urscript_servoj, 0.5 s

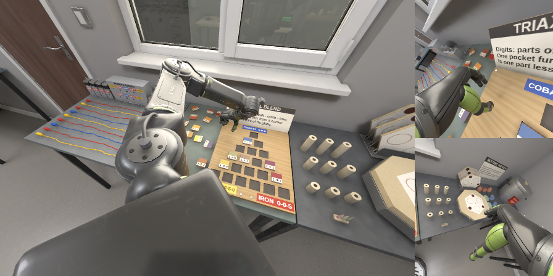R joints 129 40 -84 100 -87 97 -119, 447 -145 478, 0 0 -100, 100 0 0, 96, tips 15 -12 123, 21 106 124, 4 106 125, -13 107 122, -28 104 102. L joints 92 69 -116 98 -121 91 -46, 411 504 63, -1 1 -100, 16 -99 -1, 47, tips 15 -16 124, 24 -78 125, 6 -78 125, -9 -40 65, -21 -39 59. Torso joints 386. Base. Head 63 49. Camera 58 71 592, 30 58 -75, 89 -46 0
servoj([2.2585, 0.6903, -1.4630, 1.7508, -1.5130, 1.6968, -2.0748]) # right
rq_move(0) # right
set_thumb([0.015, -0.012, 0.123]) # right
set_index([0.021, 0.106, 0.124]) # right
set_middle([0.004, 0.106, 0.125]) # right
set_ring([-0.013, 0.107, 0.122]) # right
set_little([-0.028, 0.104, 0.102]) # right
servoj([1.6055, 1.2064, -2.0269, 1.7120, -2.1167, 1.5940, -0.7973]) # left
rq_move(130) # left
set_thumb([0.015, -0.016, 0.124]) # left
set_index([0.024, -0.078, 0.125]) # left
set_middle([0.006, -0.078, 0.125]) # left
set_ring([-0.009, -0.040, 0.065]) # left
set_little([-0.021, -0.039, 0.059]) # left
set_torso([0.386])
set_base([0.000, 0.000, 0.0000])
set_head([1.0909, 0.8497])

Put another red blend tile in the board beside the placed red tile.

servoj([2.2503, 0.6948, -1.4674, 1.7587, -1.5195, 1.6892, -2.0724]) # right
servoj([1.6034, 1.4827, -2.0739, 1.4643, -2.2391, 0.7957, -1.8117]) # left
set_index([0.024, -0.077, 0.125]) # left
set_middle([0.006, -0.077, 0.125]) # left
set_ring([-0.010, -0.041, 0.066]) # left
set_torso([0.390])
set_base([0.000, 0.000, -0.0003])
set_head([1.0879, 0.8496])
